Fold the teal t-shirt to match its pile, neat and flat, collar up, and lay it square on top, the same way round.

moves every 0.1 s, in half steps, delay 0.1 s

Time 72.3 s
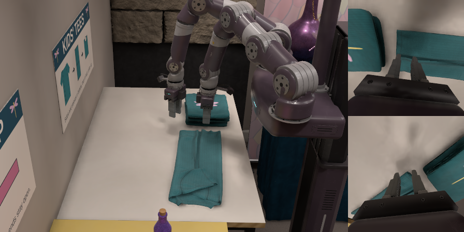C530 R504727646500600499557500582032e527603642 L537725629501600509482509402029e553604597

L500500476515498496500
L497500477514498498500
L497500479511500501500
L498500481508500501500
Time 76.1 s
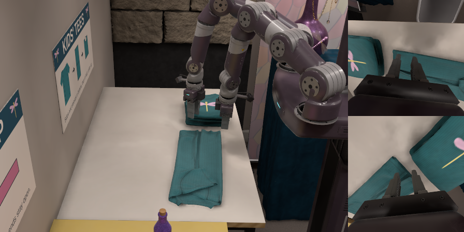C530 R524727645500600499557500582032e547603640 L556725621502598521483521404029e568602591

R481510489500496500500
R469518481500494500500e494532484 Le499500502
R464524477502492501500e494540480
R464524473501490503500e499542478 Le499502502
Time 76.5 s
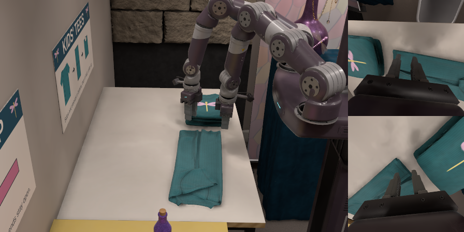C530 R520729643501600499555500583032e546606639 L556725622502598521483521404029e568602591

R472522474501492503500e500538480
R481514478499494502500e503526484
R492508488500496500500e502516490
Re502506496
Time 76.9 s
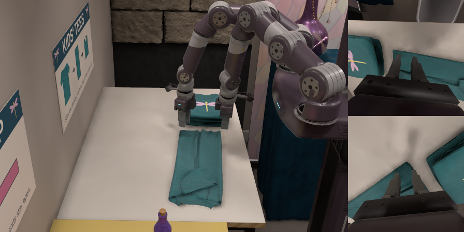C530 R514734638500600500550500587032e546614634 L556725621502598521483521404029e568602591

hold
hold
hold
L503500499
L500500509501500498500
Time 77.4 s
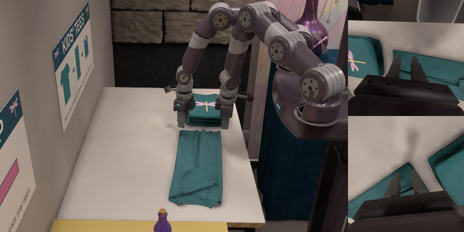C530 R513734638500600500549500587032e546615634 L556725622502598521483521404029e569602591

L501502522503500497500
L500506533505500494500
L501508542506500492500
L502510543504500491500
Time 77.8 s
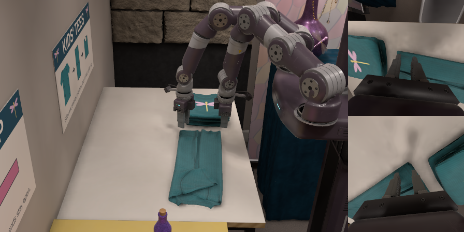C530 R513734638500600500549500587032e546615634 L555726627505597523484524404029e568605592

L501512540501500492500
L501514531498500495500
L497516521495498498500
L493518510491496500500
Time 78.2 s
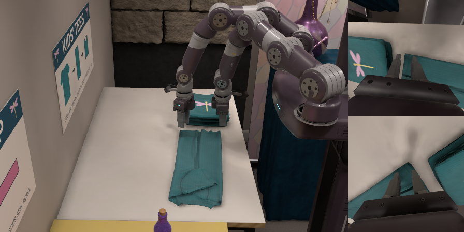C530 R513734638500600500549500587032e546614634 L555730636510597522485523404029e568612595

L489518499488494503500
L487514490486494507500
L484510486487494509500
L484508486489492510500
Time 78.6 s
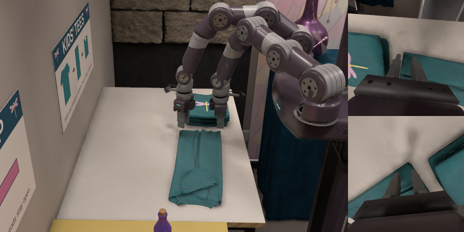C530 R513734638500600500549500587032e546614634 L553733635507599514488515402029e569616597

L486504487491492509500
L492500490495496506500e544566432
L496500494
Le542566431
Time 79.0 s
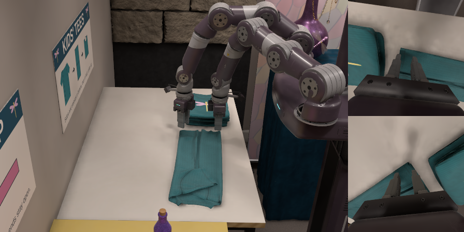C530 R513734638500600500549500587032e546614634 L550734633501600509492509401029e569617598

Le543564430
Le545564430
Le543564430
Le543564430
Le543564430
L502496496e543562430
Le543562430
Le543562430
Le543562430
Le543562430
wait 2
R502506496500500500497 L502504496
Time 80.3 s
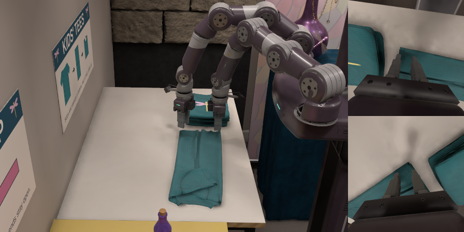C530 R513734638500600500549500587032e546614634 L550734633501600509491509401029e569617597

R502514495500500500497 L501514498497500501500
R502518495 L498520499495500502500
R504520495 L498522499493500501500
R503522497 L500520500493500501500
